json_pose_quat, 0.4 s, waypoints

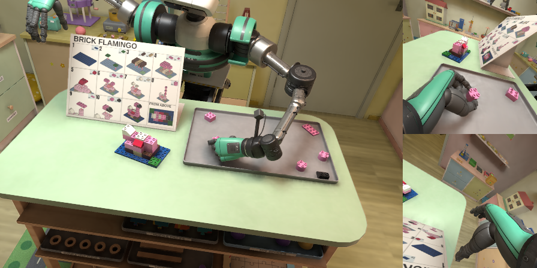R 497 -360 1106, 0 0 -100, 100 0 0, 96, tips 15 -12 123, 21 106 124, 4 106 125, -13 107 122, -28 104 102. L 497 226 821, -68 -42 -60, -52 85 0, 15, tips 16 -26 124, 15 -68 125, 6 -45 62, -10 -43 56, -22 -42 51. Base. Camera 1286 357 1499, -75 -18 -63, -29 95 7
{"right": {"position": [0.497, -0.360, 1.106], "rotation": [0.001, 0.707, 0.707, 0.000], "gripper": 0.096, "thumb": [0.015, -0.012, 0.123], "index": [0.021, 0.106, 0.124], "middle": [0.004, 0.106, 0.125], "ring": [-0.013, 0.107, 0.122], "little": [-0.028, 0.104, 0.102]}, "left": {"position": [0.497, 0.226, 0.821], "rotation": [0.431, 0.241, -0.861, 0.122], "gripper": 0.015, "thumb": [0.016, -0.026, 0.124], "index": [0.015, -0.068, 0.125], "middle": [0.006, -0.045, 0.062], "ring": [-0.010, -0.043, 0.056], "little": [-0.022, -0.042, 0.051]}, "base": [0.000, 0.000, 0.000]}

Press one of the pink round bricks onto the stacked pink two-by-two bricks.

{"right": {"position": [0.498, -0.360, 1.106]}, "left": {"position": [0.497, 0.227, 0.819], "rotation": [0.429, 0.242, -0.862, 0.120], "gripper": 0.001, "thumb": [0.015, -0.032, 0.123], "index": [0.016, -0.061, 0.124], "middle": [0.006, -0.045, 0.065], "ring": [-0.010, -0.042, 0.057], "little": [-0.021, -0.041, 0.052]}}
